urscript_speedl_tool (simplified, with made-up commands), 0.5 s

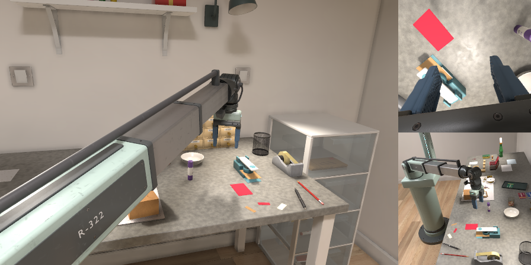R 107 345 975, 0 100 1, -98 0 20, 68. Camera 510, 1 30 95, 100 -3 0

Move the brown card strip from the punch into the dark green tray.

speedl(in_tool([-0.091, -0.168, 0.088, 0.00, 0.01, -0.75]), a=5)
rq_move(71)
